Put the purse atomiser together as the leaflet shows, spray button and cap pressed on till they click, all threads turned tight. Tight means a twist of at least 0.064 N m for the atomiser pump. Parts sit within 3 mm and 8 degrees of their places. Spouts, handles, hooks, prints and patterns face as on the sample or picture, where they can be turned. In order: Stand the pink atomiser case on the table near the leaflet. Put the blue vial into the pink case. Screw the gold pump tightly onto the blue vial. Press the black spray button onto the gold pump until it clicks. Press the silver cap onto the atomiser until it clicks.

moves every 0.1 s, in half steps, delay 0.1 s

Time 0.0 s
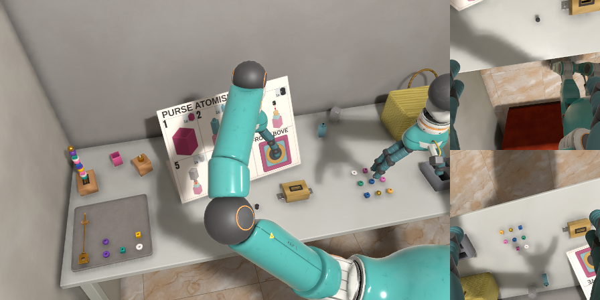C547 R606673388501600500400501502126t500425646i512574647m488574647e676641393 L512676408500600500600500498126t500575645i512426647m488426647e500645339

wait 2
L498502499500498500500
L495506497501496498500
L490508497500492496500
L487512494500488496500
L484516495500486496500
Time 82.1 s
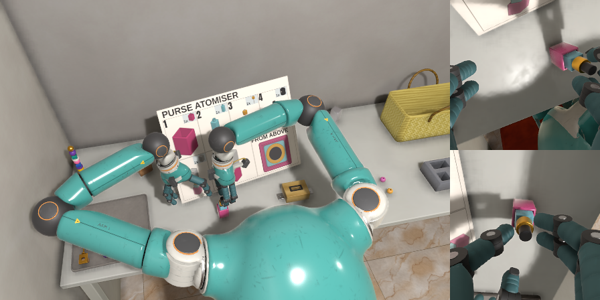C547 R495735416500600494545494411022t500480645i512518646m488520647e560684456 L470733416531595499595469495099t500559646i512443647m488442647e396684368

R519458515500504500500t500488500i500513500m500511499 L465476500500500502500m500512500
R549460536500514502500 L455462491500500510500t500492500i500510500m500511500
R577474557500522502500m500505500e603484518 L451452480501500521500t500496500i500505500m500505500
R591480568501526502500e616488513 L454446469501500531500t500502500i500501500m500501500
R593482567501526502500e620498505 L460448462501500533500t500498500i500508500m500507500
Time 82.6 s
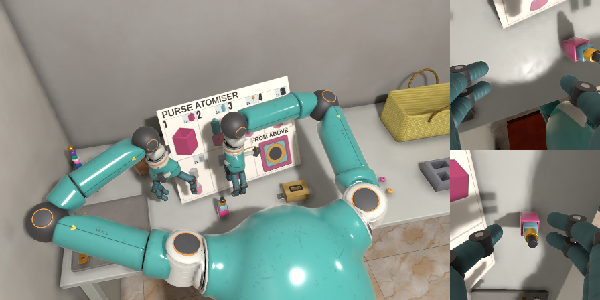C547 R505727424498600494536495407047t500467646i512531646m488531646e573680459 L460725414523597499597477495073t500546646i512455647m488456647e395681361

R593484569500528500500e616502496 L467458468501500529500t500501500i500501500m500501500e505478495
R593482569500528500500e614500488 L475470476499500522500t500496500i500504500m500504500e504482499
R591482568502526500500e608498478 L486484489499500512500t500498500i500498500m500498500
R593484569502526500500
R591482568502526500500 L500500500
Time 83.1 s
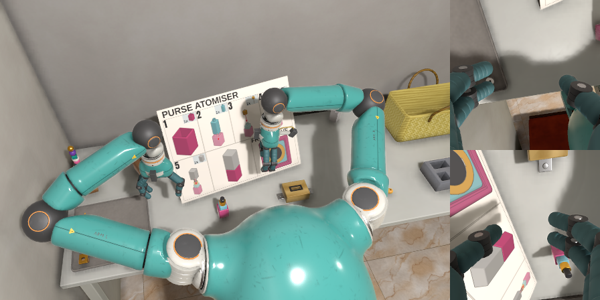C547 R530722443495600495511496401048t500467646i512532646m488532646e606680457 L452715406501600500600499495068t500545646i512459647m488459647e396676359

R590482570502526500500
R590486570502528500500
R588490574502528500500e567498458 L500500500
R582500579502526500500e556500462
R577512582502526500500e544506469
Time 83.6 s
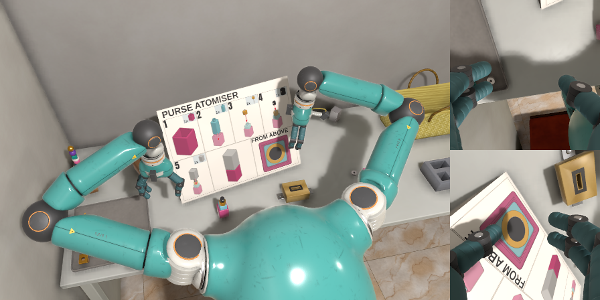C547 R555718463493600498485497401048t500467646i512532646m488532646e629681446 L452715406500600500600500495070t500544646i512458647m488457647e396676360

R574522587502526500500e532508477
R572526589502528500500
R570526588504528501500
R568526588504526501500
R570526588504526501500
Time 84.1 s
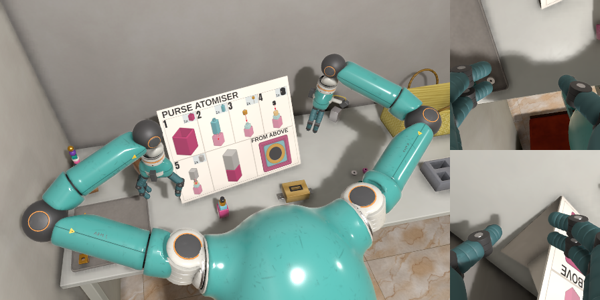C547 R576723486491600501460498408048t500467646i512532646m488532646e638683440 L452715406500600500600500495070t500544646i512458647m488457647e396676360

R569526590504528501500
R568526588504528501500
R568526588502524499500
R567528590502516499500e466510529
R564530585502510500500
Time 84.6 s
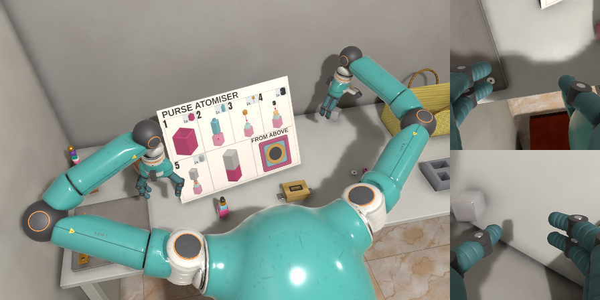C547 R595730511491599505439499421048t500467646i512532646m488532646e636687443 L452715406500600500600500495070t500544646i512458647m488457647e396676360

R547532564
R529536542502500499500
R513524522
hold
hold
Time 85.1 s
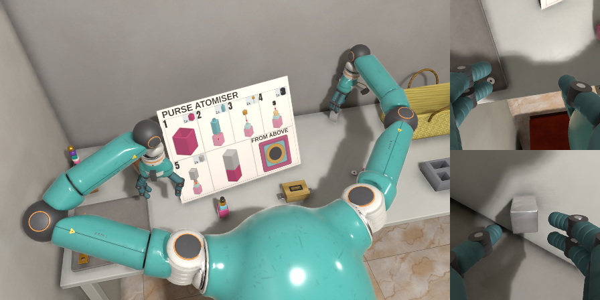C547 R607739526492599506435499424048t500467646i512532646m488532646e627691449 L452715406500600500600500495070t500544646i512458647m488457647e396677360

hold
R498514501t500504500i500496500m500497500
R496530501500500498500t500507499m500496500
R496536501t500503500i500497500m500497500
R498532501t500508498i500494499m500494499
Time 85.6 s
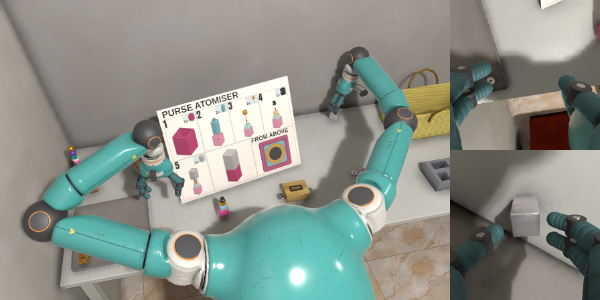C547 R607742526493600507436500424042t500470645i512529646m488530646e628692449 L452715406500600500600500495070t500544646i512458647m488457647e396677360

R500520500t500499500i500499500m500499500
hold
Rm500502501
Rt500503500i500496500m500497500
Rt500504500m500495500
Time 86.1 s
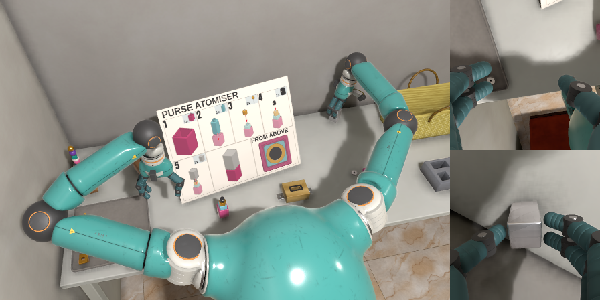C547 R606746526493600507436501424039t500471645i512527646m488528647e628694449 L452715406500600500600500495070t500544646i512458647m488457647e396677360

Ri500495500
Rt500504500i500496500m500495500
Ri500496500m500495500
Rt500499500i500499500m500499500
Rt500509497i500493498m500493498
Rt500520493i500486495m500486495
Rt500527489i500481493m500481493
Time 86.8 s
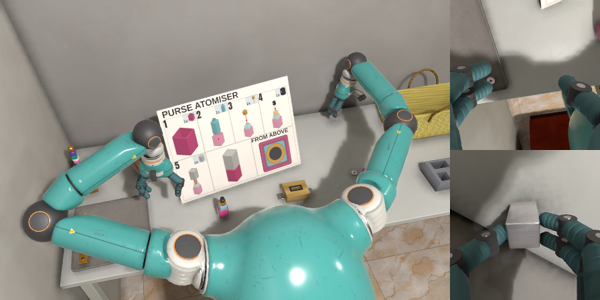C547 R606746526493600507436501424029t500475645i512522646m488522647e628694449 L452715406500600500600500495070t500544646i512458647m488457647e396677360

Ri500481493m500481493
Ri500479492m500479492
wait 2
R492478490
R481458477
R460454452
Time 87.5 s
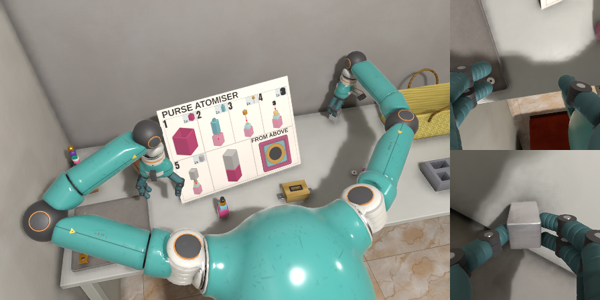C547 R605743524493600507436501424026t500478645i512521646m488521646e629693449 L452715406500600500600500495070t500544646i512458647m488457647e396677360

R441460427500498500500
R432464412500490500500e536472467
R430468412500482502500
R430468412498478501500
R428468411498478500500
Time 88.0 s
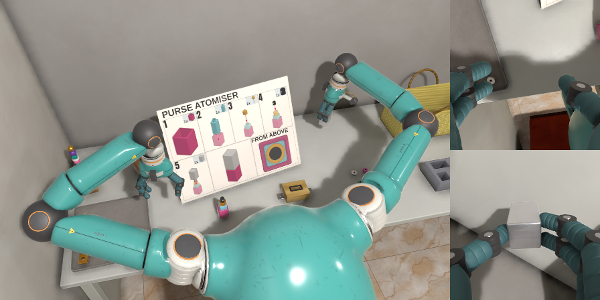C547 R589733504492599507443501418026t500478645i512521646m488521646e638687441 L452715406500600500600500495070t500544646i512458647m488457647e396676360

R428466411498478500500
R430468412498476501500
R430468412498476501500
R428468413498478501500e484480509
R428470413498478501500e476482515
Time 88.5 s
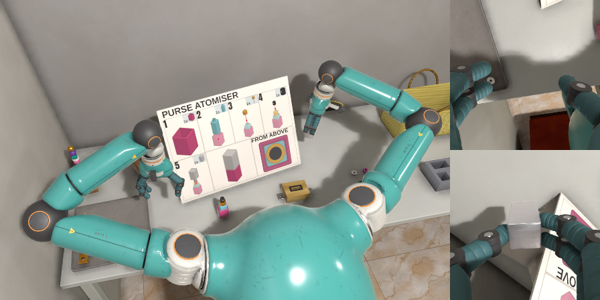C547 R569724479491600505462501408026t500478645i512521646m488521646e638684440 L452715406500600500600500495070t500544646i512458647m488457647e396676360

R426470413500478502500e468490523
R421478418500478500500e453488532
R415488425498478500500
R410496428498478501500
R408498429498476501500
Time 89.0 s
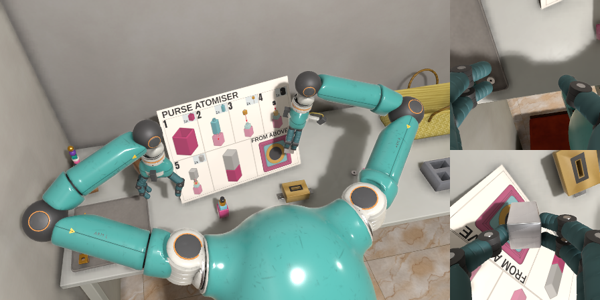C547 R547718457491600503482501402026t500478645i512521646m488521646e627680447 L452715406500600500600500495070t500544646i512458647m488457647e396676360

R407500431500478502500e411492539
R407500431500478502500e404486531
R407500431498478500500e398484525
R407500431498478500500
R407500431500478502500
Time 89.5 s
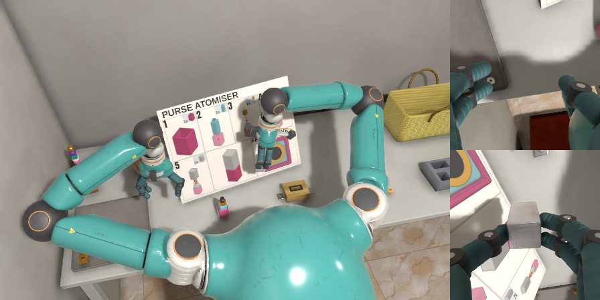C547 R522718437490600500503500400026t500478645i512521646m488521646e601677457 L452715406500600500600500495070t500544646i512458647m488457647e396676360

R407500431500478502500
R407500431500478502500
R413504434500480502500e395492484
R434518450500484502500e422498484
R456528467500488500500e449508490
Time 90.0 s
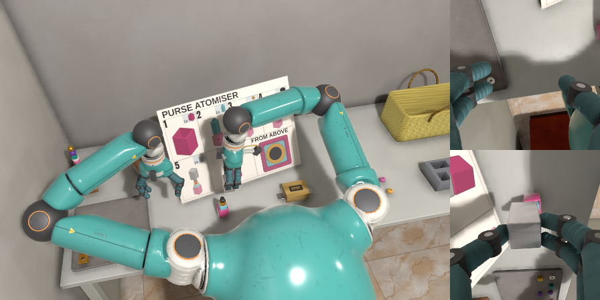C547 R497719418490599498523500403026t500478645i512521646m488521646e570674456 L451715406500600500600500495070t500544646i512458647m488457647e396676360

R481520485e478508497
R495508497500498502500
R500500500
hold
hold
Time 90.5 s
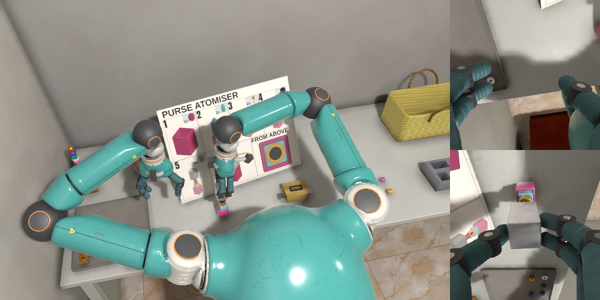C547 R493723415490599497527500404026t500478645i512521646m488521646e563676455 L452715406500600500600500495070t500544646i512458647m488457647e396676360

hold
R502510499
R504520499498500500500
R502532499
R500538500
R500538500
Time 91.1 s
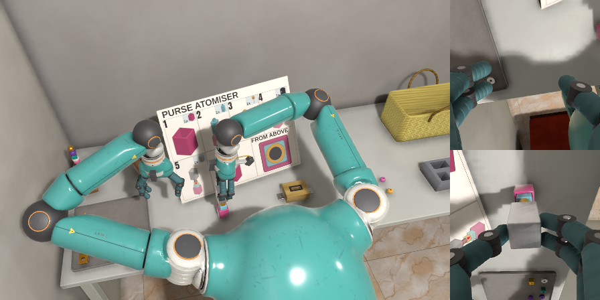C547 R494727415490599497527500404026t500478645i512521646m488521646e563678456 L452715406500600500600500495070t500544646i512458647m488457647e396676360

R500532500500498500500
R500528500
R500524500
R502518500
R502510500
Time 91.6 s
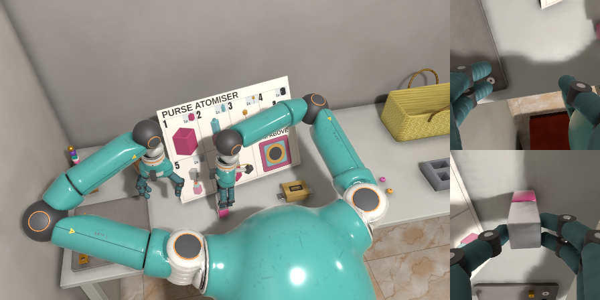C547 R494735415490599496528499404026t500478645i512521646m488521646e563684457 L452715406500600500600500495070t500544646i512458647m488457647e396676360

R502512500
R502514500
hold
hold
R500506500
R500500500t500519493i500485495m500484495
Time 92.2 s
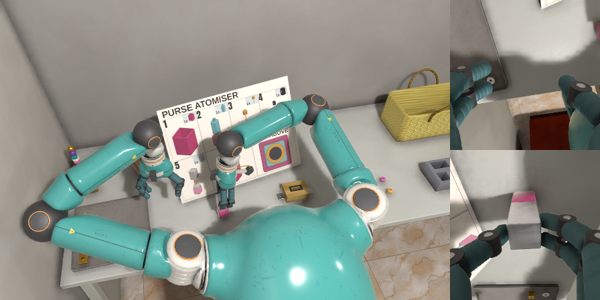C547 R494736415489599497528500404026t500478645i512521646m488521646e563684457 L452715406500600500600500495070t500544646i512458647m488457647e396676360

R500500500t500507498i500495499m500494499
R500500500t500499500i500501500m500501500
Rt500498500i500502500m500502500
Rt500497500i500503500m500503500
Rt500497500i500504500m500504500
Rt500490500i500510500m500510500
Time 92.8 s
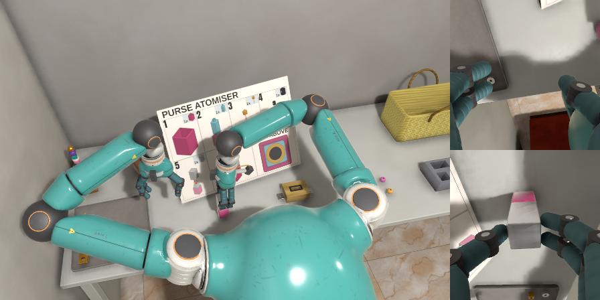C547 R494736415490599496528499404033t500474645i512524646m488524647e563684457 L452715406500600500600500495070t500544646i512458647m488457647e396676360

Rt500492500
hold
hold
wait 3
R500498500
R500496500
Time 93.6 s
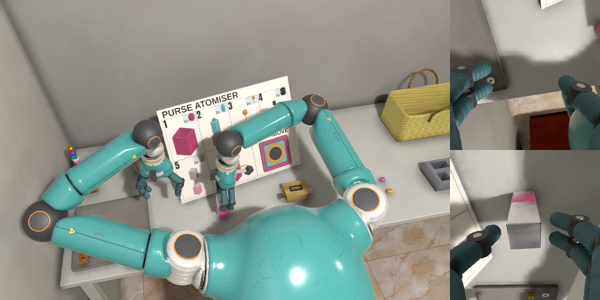C547 R494736415490599496528499404050t500466645i512533646m488533647e563684457 L452715406500600500600500495070t500544646i512458647m488457647e396676360

R500488500
R500478500e503480497
R500460500
R500444500
R500436500
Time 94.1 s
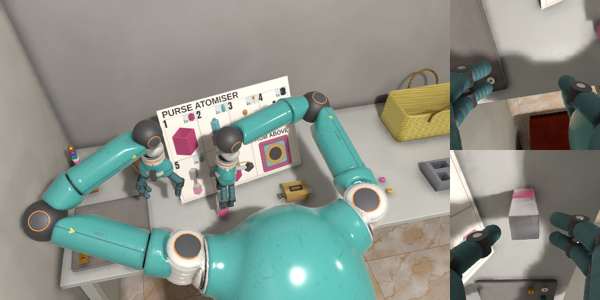C547 R494730415490599497528500404050t500466645i512533646m488534647e563680456 L452715406500600500600500495070t500544646i512458647m488457647e396676360

R500436500
R500446500
R500462500
R500480500
hold
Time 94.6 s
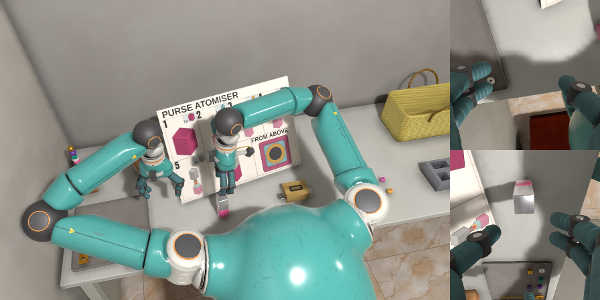C547 R494715415490599496528499404050t500466645i512533646m488534647e563673454 L452715406500600500600500495070t500544646i512458647m488457647e396676360

hold
hold
hold
hold
hold
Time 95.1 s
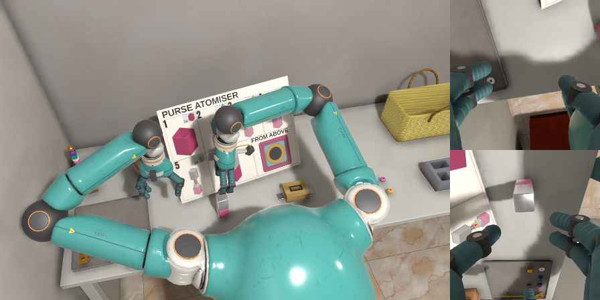C547 R494715415490599496528499404050t500466645i512533646m488534647e563672454 L452715406500600500600500495070t500544646i512458647m488457647e396676360

hold
hold
hold
hold
hold
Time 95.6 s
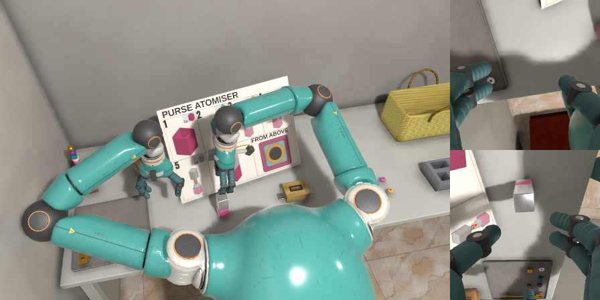C547 R494715415490599496528499404050t500466645i512533646m488534647e563672454 L452715406500600500600500495070t500544646i512458647m488457647e396676360

done
